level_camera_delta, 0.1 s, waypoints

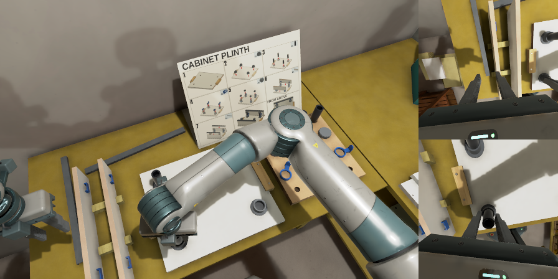R -101 751 155, 0 100 0, 100 0 4, 40. L -394 648 150, 0 100 0, 93 0 38, 44. Base. Camera 817, -1 84 54, 100 1 0

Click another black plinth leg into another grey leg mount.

R500459500500500500500 L500500500500500500499 B500500500
